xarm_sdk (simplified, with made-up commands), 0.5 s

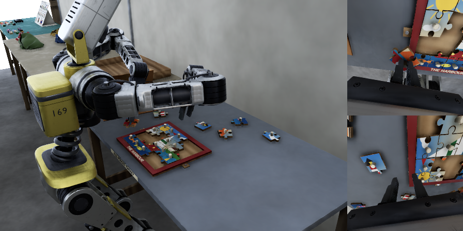R 432 -34 880, -5 30 -95, -99 -16 0, 34. L 237 84 879, -25 3 -97, -11 -99 -1, 10. Base. Camera -243 -1065 1486, 46 77 -44, 85 -53 -4
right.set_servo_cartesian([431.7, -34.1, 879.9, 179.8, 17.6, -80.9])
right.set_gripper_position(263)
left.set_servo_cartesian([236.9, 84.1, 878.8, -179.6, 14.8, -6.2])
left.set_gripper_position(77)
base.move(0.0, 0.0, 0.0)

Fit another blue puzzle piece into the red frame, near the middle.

right.set_servo_cartesian([526.7, -126.4, 873.4, 179.8, 4.3, -80.9])
left.set_servo_cartesian([260.1, -14.6, 866.4, -180.0, 14.9, 34.9])
left.set_gripper_position(0)
